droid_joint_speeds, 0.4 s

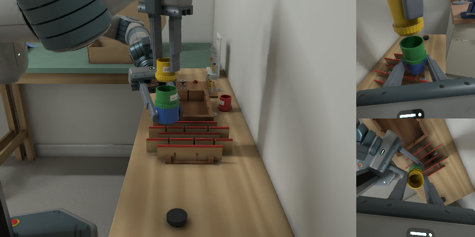R joints 101 60 -79 118 -76 103 -154, 506 -330 219, 3 2 -100, 55 -84 0, 45. L joints 74 5 -92 100 -130 26 25, 506 -333 92, 8 -91 -41, -100 -9 0, 58. Torso joints 681. Base. Camera 338 -1086 427, 23 88 -41, 97 -25 0

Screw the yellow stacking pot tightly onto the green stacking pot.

[-0.10, 0.03, -0.03, 0.05, -0.09, -0.08, 0.00, 0.68, 0.00, 0.00, 0.00, 0.00, 0.00, 0.00, 0.00, 0.59, 0.000, 0.000, 0.000, 0.000]
